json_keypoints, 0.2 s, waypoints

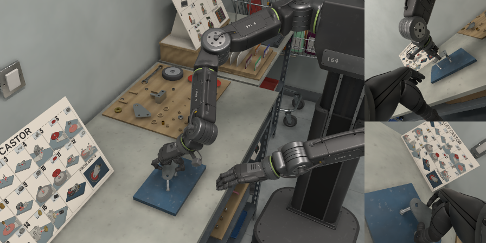R 594 -391 75, -12 -7 -99, 44 -90 1, 26, tips 13 14 91, 13 66 92, 5 38 53, -9 36 47, -19 36 43. L 589 -167 119, 12 -27 -96, -41 87 -29, 81, tips 13 10 103, 18 -89 104, 3 -90 105, -11 -90 102, -24 -88 86. Base. Camera 1316 100 938, -68 -41 -61, -52 85 0
{"right": {"points": [608.3, -383.1, 193.4, 584.4, -370.8, 74.3, 604.4, -411.9, 74.8], "thumb": [13.1, 13.7, 91.0], "index": [13.1, 66.0, 91.8], "middle": [5.5, 38.1, 53.0], "ring": [-8.5, 35.7, 47.2], "little": [-18.9, 35.6, 42.6]}, "left": {"points": [574.3, -135.6, 234.1, 568.5, -123.9, 104.6, 609.4, -211.0, 134.1], "thumb": [12.6, 10.4, 103.3], "index": [17.7, -89.1, 104.2], "middle": [3.3, -89.6, 105.2], "ring": [-10.5, -90.1, 102.1], "little": [-23.7, -87.9, 85.7]}, "base": [0.0, 0.0, 0.000]}

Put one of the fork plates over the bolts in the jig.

{"right": {"points": [607.6, -383.8, 191.1, 586.8, -378.1, 72.1, 600.6, -406.1, 72.4], "thumb": [12.5, 22.1, 88.1], "index": [14.4, 55.9, 88.6], "middle": [5.5, 38.1, 52.9], "ring": [-8.8, 35.0, 48.1], "little": [-18.7, 35.6, 42.5]}, "left": {"points": [574.1, -135.8, 234.2, 568.4, -124.1, 104.8, 609.2, -211.2, 134.2]}}
